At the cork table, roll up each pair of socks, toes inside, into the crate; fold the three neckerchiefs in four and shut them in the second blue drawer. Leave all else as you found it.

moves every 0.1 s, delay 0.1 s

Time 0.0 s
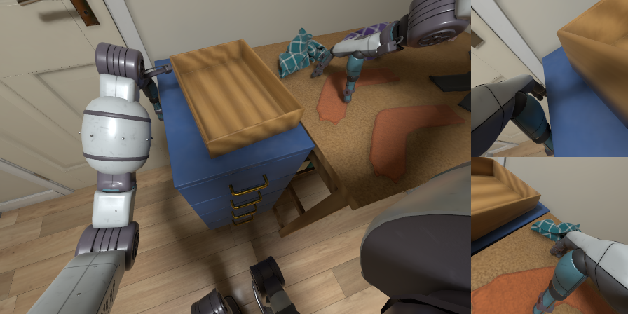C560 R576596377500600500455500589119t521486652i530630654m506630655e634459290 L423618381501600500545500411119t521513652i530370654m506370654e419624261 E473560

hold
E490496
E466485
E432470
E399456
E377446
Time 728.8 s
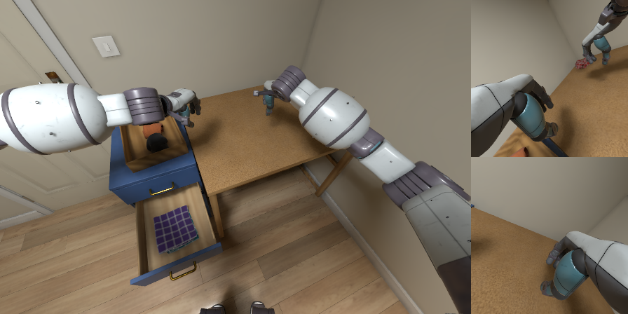C552 R533623422500598520501480598043t521526653i530590655m505590655e611599303 L457610390509594532476534409036t521470653i530414655m506414655e344553293 E503552

B511476516
B512473517
L501500500 B513470519
B514468521
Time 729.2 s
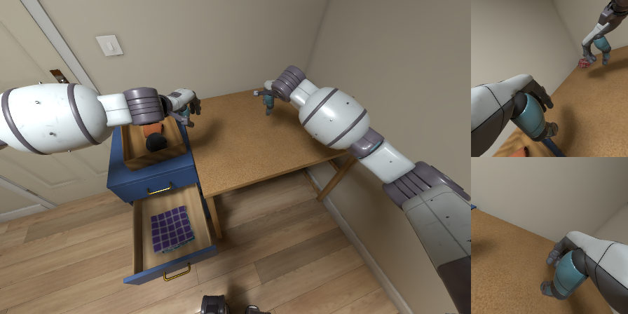C552 R534623422500598520501480598043t521526653i530590655m505590655e611599302 L457610391509594533476534409036t521470653i530414655m506414655e344553293 E503552

B516466523
B517464524
B517463525
B517461526
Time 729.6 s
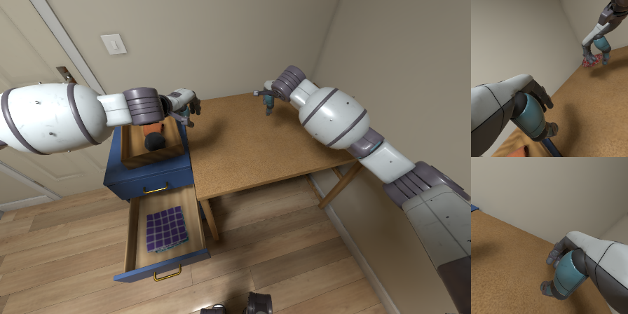C552 R534623422500598520501480598043t521526653i530590655m505590655e611599302 L457610390509594533476534409036t521470653i530414655m506414655e343553294 E503552

B518460527
B519459527
B519459528
B519459528
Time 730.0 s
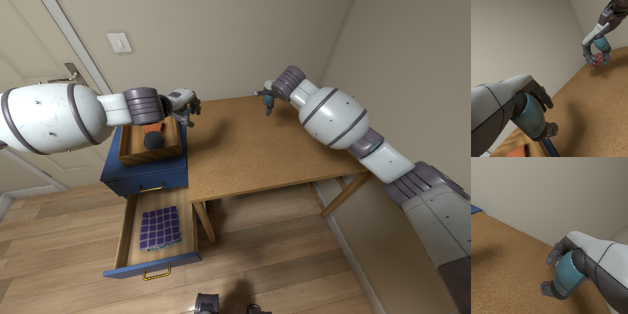C552 R533622423500598520501480598043t521526653i530590655m505590655e610599302 L457610391509594533476534409036t521470653i530414655m506414655e343553294 E503552

B519459528
B519459527
B518460526
B518461525
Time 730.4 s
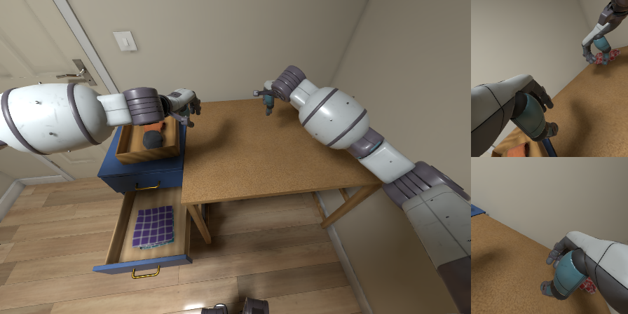C552 R533623422500598520501480598043t521526653i530590655m505590655e610599302 L457610390509594533476534409036t521470653i530414655m506414655e343553293 E503552

B517462525
B516464524
B515467523
B515469521
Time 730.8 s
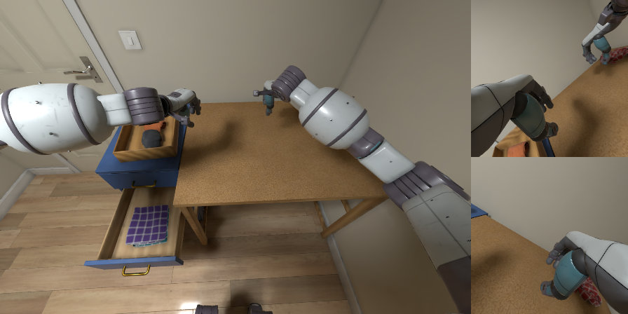C552 R533623422500598520501480598043t521526653i530590655m505590655e610599302 L457610390509594532476534409036t521470653i530414655m506414655e343553293 E503552

B513471519
B512474517
B510477515
B509480513
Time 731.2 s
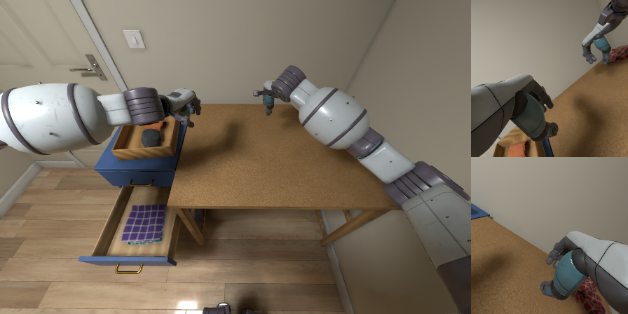C552 R533623422500598520501480598043t521526653i530590655m505590655e611599302 L457610390509594532476534409036t521470653i530414655m506414655e343553293 E503552

B507483511
B506486509
B504490507
B503494504
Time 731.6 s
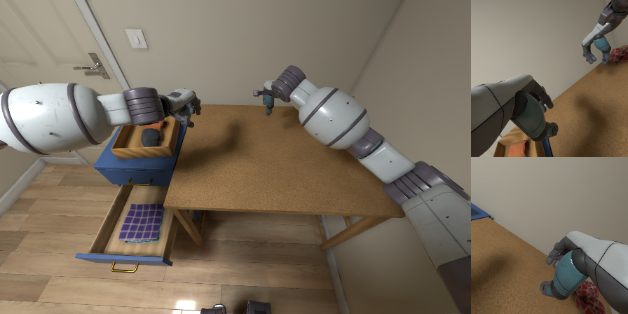C552 R533623422500598520501480598043t521526653i530590655m505590655e611599303 L457610390509594532476534409036t521470653i530414655m506414655e344553293 E503552

hold
hold
hold
hold
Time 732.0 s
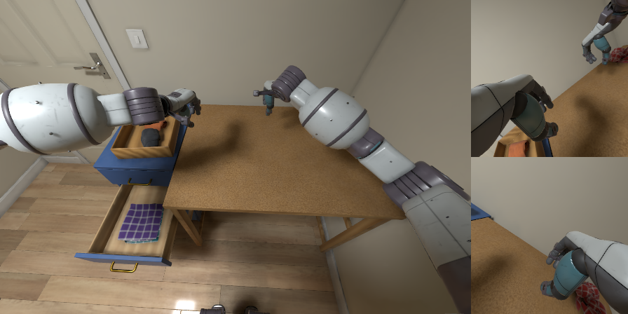C552 R533623422500598520501480598043t521526653i530590655m505590655e612599303 L457610390509594532476534409036t521470653i530414655m506414655e345553293 E503552

hold
hold
E493494
E473480
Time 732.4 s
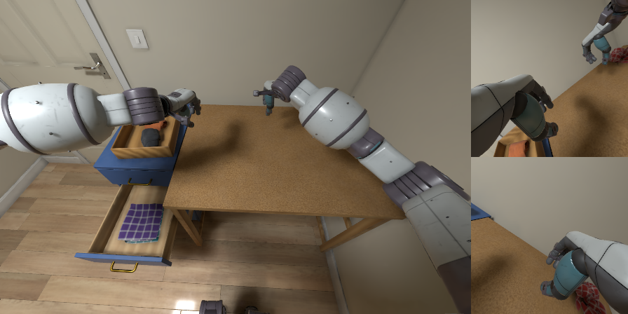C552 R533623422500598520501480598043t521526653i530590655m505590655e612599303 L457610390509594532476534409036t521470653i530414655m506414655e344553293 E503552

E450464
E440457
E451465
hold
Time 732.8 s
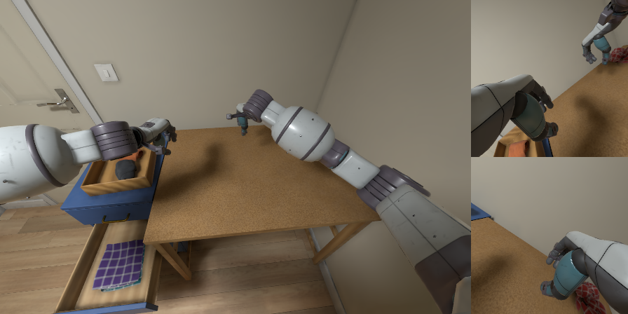C544 R499625424496598519483480597043t521526653i530590655m505590655e597602321 L430612379503594534493534406036t521470653i530414655m506414655e336556263 E492544

hold
hold
hold
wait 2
R508502505500502500500t501499500m500501500
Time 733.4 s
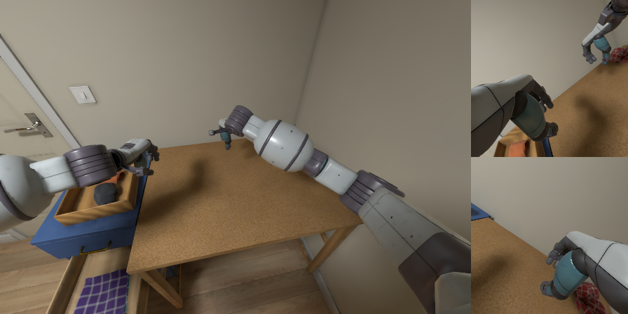C541 R486626424495598519476480595043t521526653i530590655m505590655e591603328 L420613374500594534499534406036t521470653i530414655m506414655e335557251 E489541

R516504510499504500500t501498500i500501500
R525506516499506500500
R530507519499506500500m500501500
R533508520499507499500t500499500i500501500
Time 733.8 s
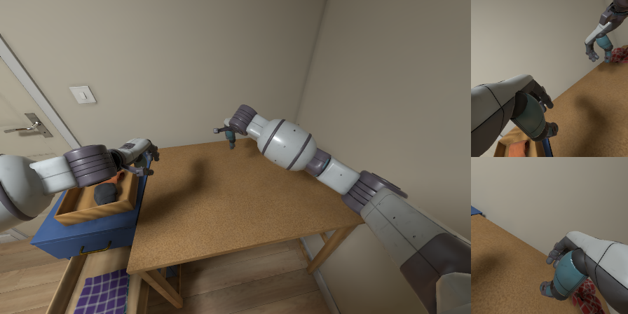C541 R493627428496598518482481597045t522525653i530591655m505591655e592602327 L420613374501594534499534406036t521470653i530414655m506414655e335557251 E488541

R533508520499507499500i500501500m500501500e509496498
R532508520499508500500e508495499
R532509519499508500500t500499500i500501500m500501500
R532510519499507500500
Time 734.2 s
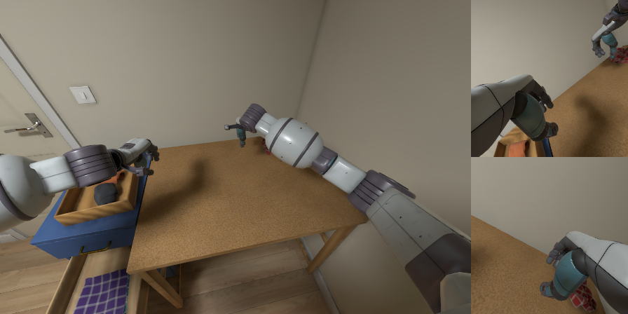C541 R506631436498599517492483598047t522524653i530592655m505592655e596601326 L420613374501594534499534406036t521470653i530414655m506414655e335557251 E488541

R533510519499507499500t500499500i500501500m500501500
R533509519499507499500
R533509518499507500500
R533510518500505500500e508496498
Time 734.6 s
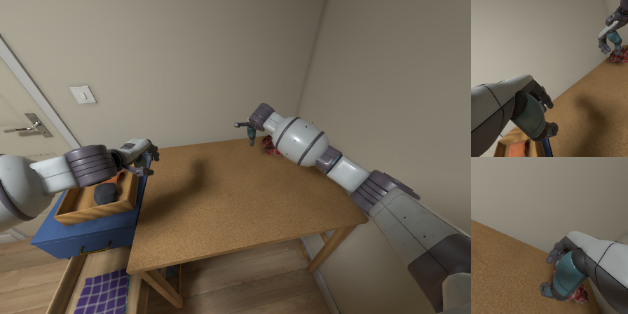C541 R520635444500599515502485599049t521524653i530593655m505593655e598601325 L420613374500594534499534406036t521470653i530414655m506414655e335557251 E488541

R533511517
R533511517
R533512517
R533512517
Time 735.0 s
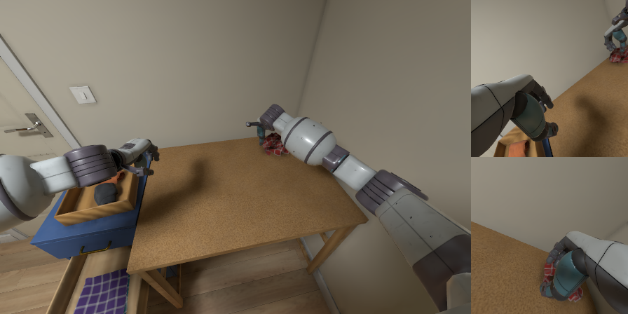C541 R533640451501599514505486599049t521524653i530593655m505593655e601600325 L420614374501594534499534406036t521470653i530414655m506414655e335557251 E488541

R532512516
R533513516
R532512515e507496500
R527510513e506495500
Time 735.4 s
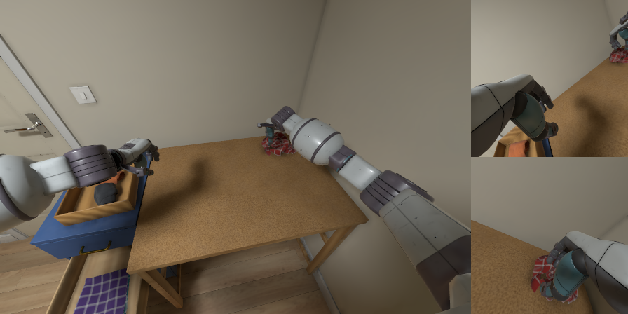C541 R547645458501599514505486599049t521524653i530593655m505593655e603599324 L420614374501594534499534406036t521470653i530414655m506414655e335557251 E488541

R518507509
R508504504
hold
hold
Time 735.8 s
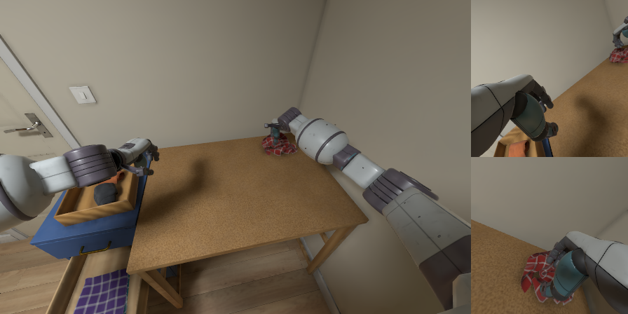C541 R553647461501599515505485599049t521524653i530593655m505593655e605597324 L420613374500594534499534406036t521470653i530414655m506414655e334557251 E488541

R500499500
hold
hold
R496503506498498500500t500501501i500499500m500499500
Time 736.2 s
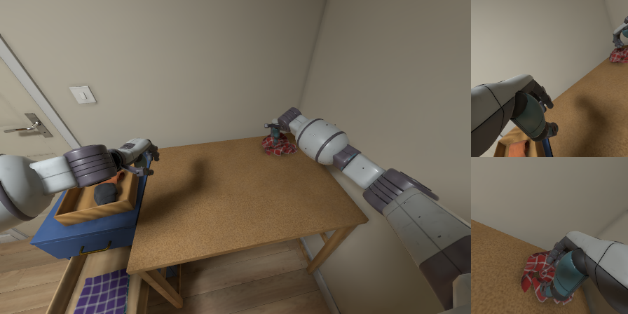C541 R553647461501599515505485599049t521524653i530593655m505593655e605597324 L420613374500594534499534406036t521470653i530414655m506414655e335557251 E488541

R493507513496497500500t500502501i500497500m500498500
R489511519494495500500t500502500
R489515521494494500500t500508499i500494499m500497499
R490517519493494500500t500504500i500497500m500497500
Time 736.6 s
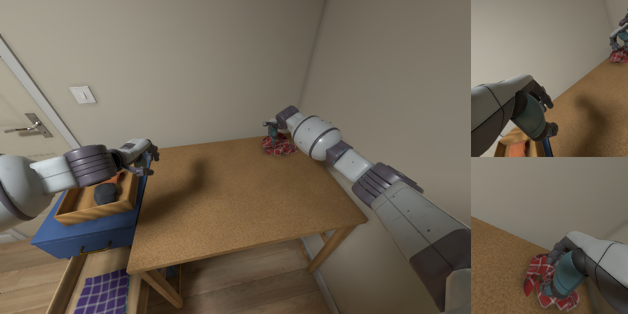C541 R550650466500600508500492600045t522525654i530590655m505591655e598596328 L420613374500594534500534406036t521470653i530414655m506414655e335557251 E488541

R493519515493494499500t500503499m500498499
R495519510495496499500t500507498i500495499m500497499
R496521505498497500500t499500500i500499500m500498500
R498524502t500503500i500497499m500499500
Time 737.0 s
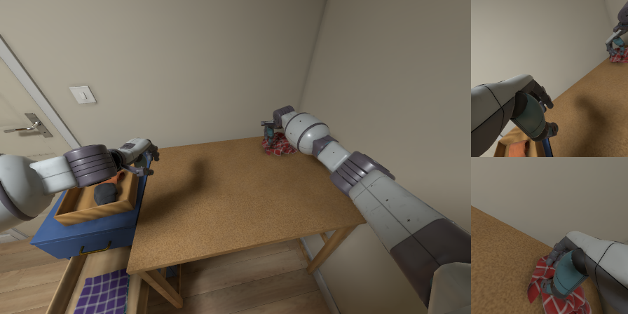C541 R547658471500600500492500600034t522532652i530585654m505588654e584592336 L420613374500594534500534406036t521470653i530414655m506414655e335557251 E488541

R499525501t500505500i500497500m500499500
R500522501t500498500i500502500m500500501
R500516501
R499508500
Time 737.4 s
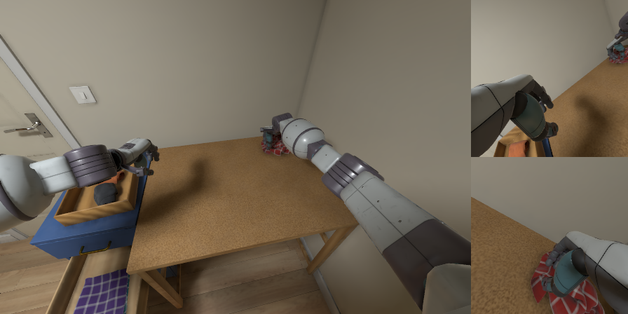C541 R547667472500600500492500600032t521533653i530584654m505587654e578594336 L420613374500594534499534406036t521470653i530414655m506414655e335557251 E488541

hold
hold
hold
hold
hold
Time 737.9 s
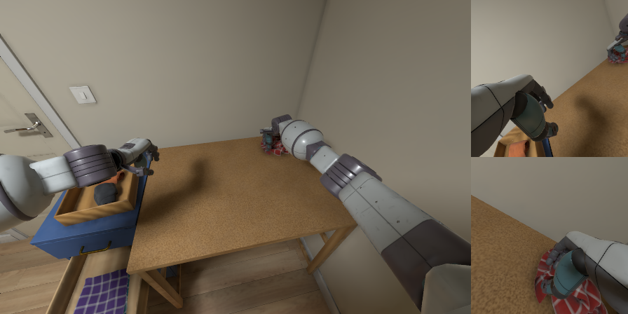C541 R547669472500600500492500600037t521530653i530587654m505587655e577595336 L420613374500594534499534406036t521470653i530414655m506414655e335557251 E488541

hold
R500502500
R500503500
R500503500
R500503500
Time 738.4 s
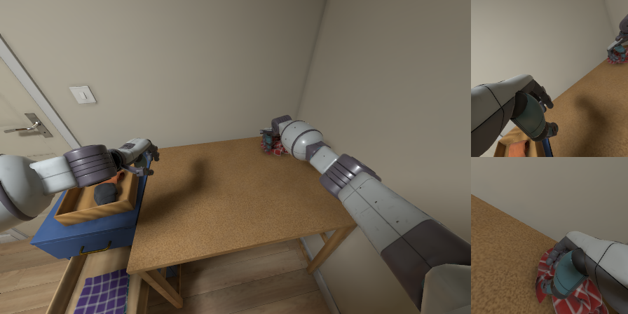C541 R547669472500600500492500600037t521530653i530587654m505587655e577595336 L420613374500594534499534406036t521470653i530414655m506414655e335557251 E488541

R500503500
R500503500
R500503500
hold
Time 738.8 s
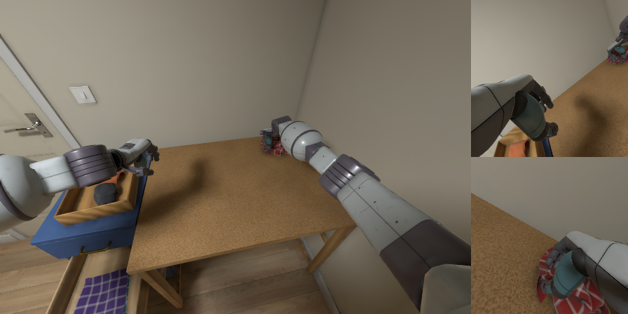C541 R547670472500600500492500600037t521530653i530587654m505587655e577595336 L420613374500594534499534406036t521470653i530414655m506414655e335557251 E488541

hold
Rm500500499
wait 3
R500501500t501502500i500499500m500499500
R500502500t501505500i500497500m500498500
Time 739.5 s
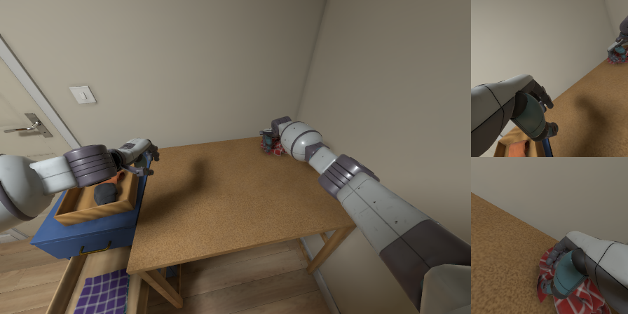C541 R547671472500600500492500600037t521530653i530587654m505587654e576596336 L420613374500594534499534406036t521470653i530414655m506414655e335557251 E488541

R500503500t501512498i500493499m500496499
R500503500t502519495i500488497m501493498
R500503500t501518495i500488497m501493498
R500503500t501509498i500493499m500495500
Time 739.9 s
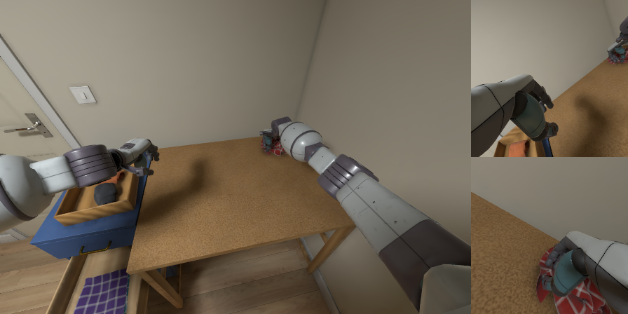C541 R547672472500600500492500600021t522540651i530581653m506584653e576596336 L420613374500594534500534406036t521470653i530414655m506414655e335557251 E488541

Ri500497500m500497500
Rt500504499i500495499m500496500
Rt500502500i500496499m500496500
R500503500t499499501i500499500m500498501
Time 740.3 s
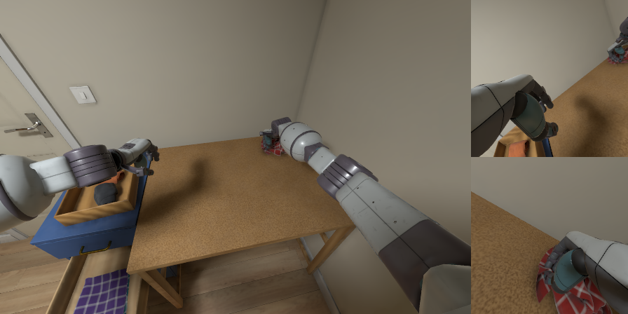C541 R547672472500600501492499600006t523550649i530573652m506578652e576596336 L420613374501594534500534406036t521470653i530414655m506414655e335557251 E488541

Rt499495502i500502501
R500503499t499494503i500503502
Rt500497501i500501501m500500501
Rm500499501
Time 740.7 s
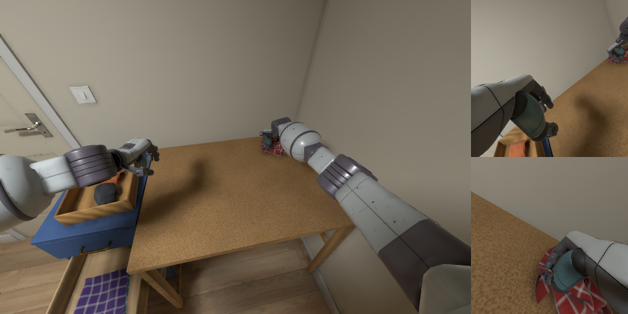C541 R547672472500600501491499600007t522547650i530573652m506576653e575596337 L420613374501594534500534406036t521470653i530414655m506414655e335557252 E488541

Rt501507498i500496499m500496500
Rt501513496i500492498m500494499
R500503499t501515495i500490497m500494499
Rt501513496i499490497m500494499
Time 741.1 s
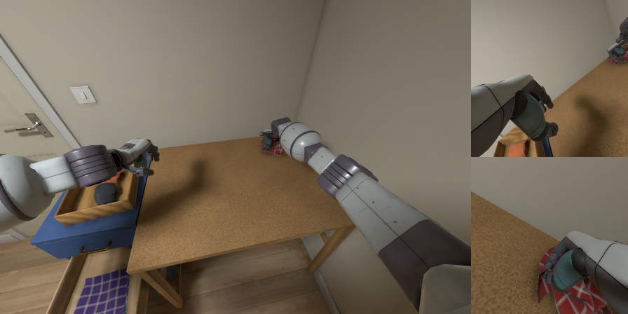C541 R547672472500600501491499600001t523551650i530571653m506574653e576596336 L420614374501594534500534406036t521470653i530414655m506414655e335557251 E488541

Rt501513495
Rt501514495i499489496m500494498
R501503500t501515494i500488496m500493498
hold
hold
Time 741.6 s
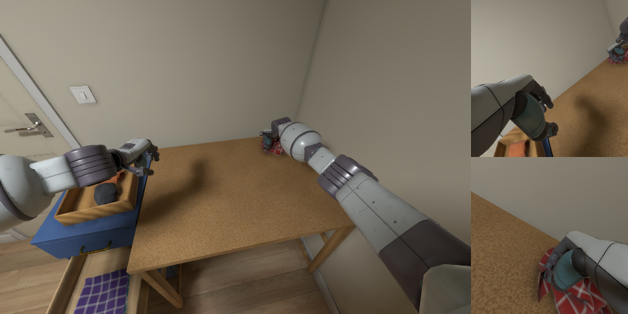C541 R547672472500600501491499600000t523551650i529571653m506572653e576596337 L420613374501594534500534406036t521470653i530414655m506414655e335557252 E488541

Rt502516494i500487495
hold
Rm501493498
Rt501517494
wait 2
Ri499486495m500493497
R500501499t501517493
R500495499
R500488500t501518493
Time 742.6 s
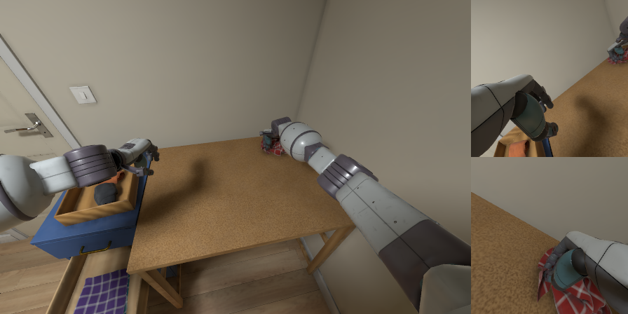C541 R547671472500600501491499600000t523551651i530571654m506571654e576596337 L420613374501594534500534406036t521470653i530414655m506414655e335557251 E488541

R501481501i499485494
R501478500
R501478499m501493497
R499478499
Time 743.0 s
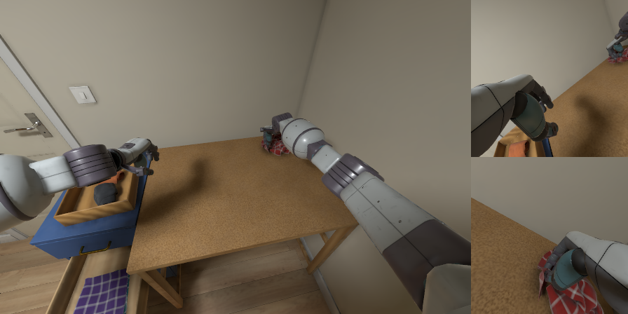C541 R547665472500600500492500600000t523551651i529571654m506571653e579594336 L420613374500594534499534406036t521470653i530414655m506414655e335556251 E488541

R499478500501500500500
R499479500502500500500
R499480498503500500500
R498479497503500500500
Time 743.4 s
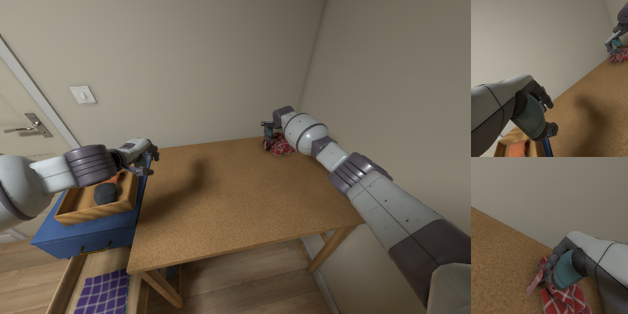C541 R547656472500600502492498600000t523551651i529571654m506570653e584593335 L420613374501594534499534406036t521470653i530414655m506414655e335557251 E488541

R497479496504500501500
R495478496504500501500
R495480495504500500500e515498495
R495479495503500500500
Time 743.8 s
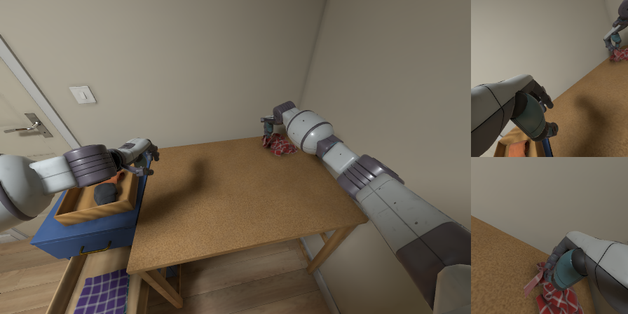C541 R545647470499600508492492599000t523551651i529571654m506570653e589594333 L420613374501594534499534406036t521470653i530414655m506414655e335557251 E488541

R494480495503500501500
R495482495503500501500
R496487496503500500500
R497492498
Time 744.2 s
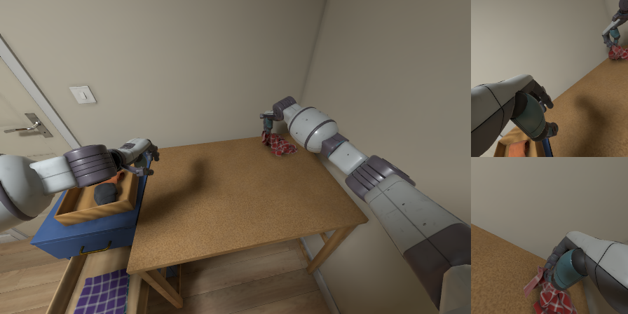C541 R543639469499599513492487599000t523551651i529571654m506570653e594593331 L420613374501594534499534406036t521470653i530414655m506414655e335557251 E488541

hold
hold
hold
hold
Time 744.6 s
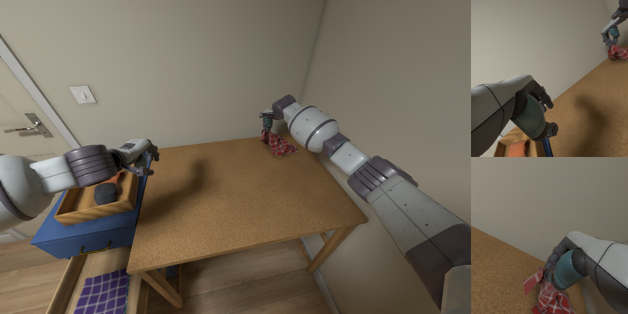C541 R542637468499599514492486599000t523551651i529571654m506570653e595593331 L420613374501594534500534406036t521470653i530414655m506414655e335557251 E488541

hold
hold
hold
hold
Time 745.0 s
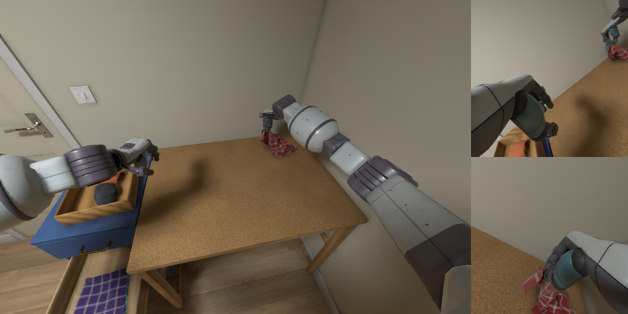C541 R542637468499599514492486599000t523551651i529571654m506570653e595593331 L420613374500594534499534406036t521470653i530414655m506414655e335557251 E488541

hold
R499492498502500500500
R498483497503500501500
R497474496504499501500
R496470495505499501500
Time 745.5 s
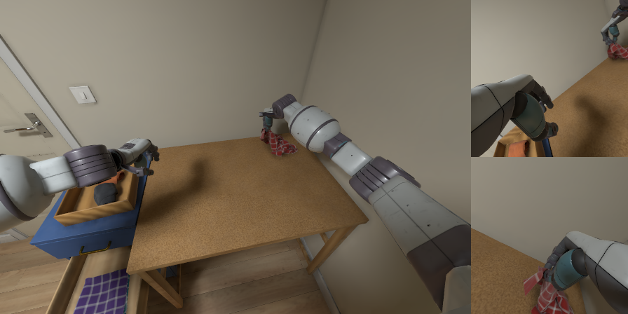C541 R542634468499599516492484598000t523551651i529571654m506570653e597593330 L420613374501594534499534406036t521470653i530414655m506414655e335557251 E488541

R494468494506499501500
R494468494506499501500e513494497
R493469493505499501500m500493497
R493469493505499500500
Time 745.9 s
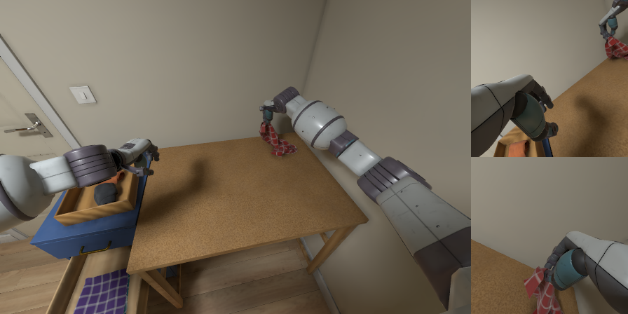C541 R540621466498597524491476597000t523551651i529571654m506570653e602591329 L420613374501594534499534406036t521470653i530414655m506414655e335557251 E488541

R493470493505499500500
R492470493506499501500
R491470492506499501500
R491471492505499501500
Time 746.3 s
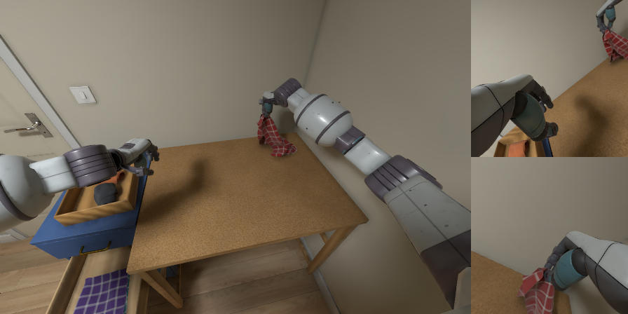C541 R537608463497595531490469594000t523551651i529571654m506570654e605589328 L420613374501594534499534406036t521470653i530414655m506414655e335557251 E488541

R491470492505499501500e506494499
R491471492506499501500e506494499
R490472491506499501500e506495499
R489473490505498501500
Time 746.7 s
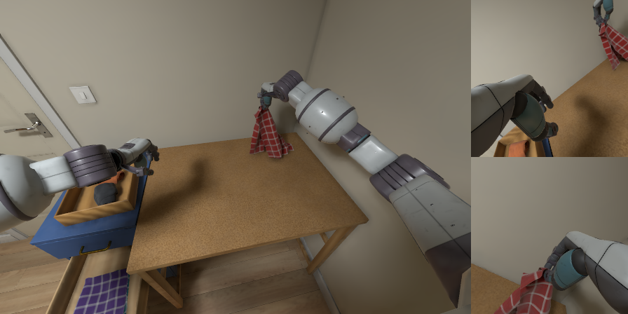C541 R533596460495592539489461591000t523551651i529571654m506570654e607588327 L420613374501594534499534406036t521470653i530414655m506414655e335557251 E488541

R489472490505498501500
R488471490505499501500
R487472489505499501500
R486473488505498501500
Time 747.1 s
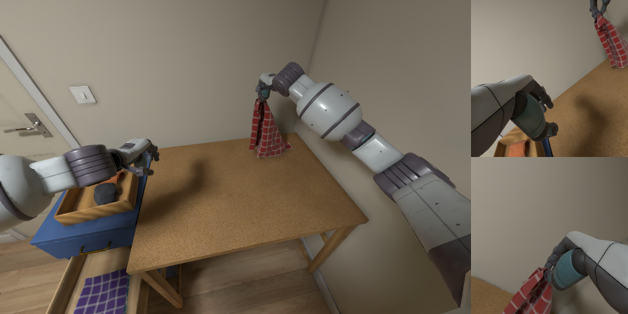C541 R528584456493589546488454588000t523551651i529571654m506570654e609586327 L420613374500594534499534406036t521470653i530414655m506414655e335556251 E488541

R485473488505498501500
R485473488505499501500
R484474488505499501500
R484474488506498501500e499495503
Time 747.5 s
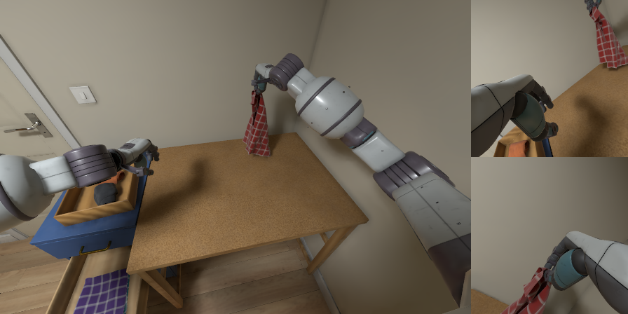C541 R522573452491585552487448584000t523551651i529571654m506570654e608586328 L420613374500594534499534406036t521470653i530414655m506414655e335557251 E488541

R482475487506498501500
R483475487505499500500
R482476486505499501500
R482476487505498501500
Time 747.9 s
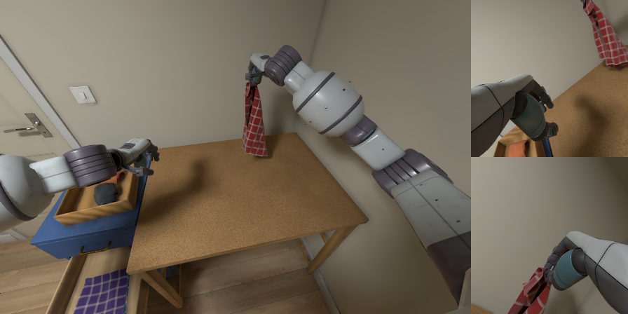C541 R515563447489581558486441579000t523551651i529571654m506570654e607584329 L420613374500594534499534406036t521470653i530414655m506414655e334557251 E488541

R482478487505498501500
R482478488505498501500
R481479487504498501500
R480480487504498501500e492495506
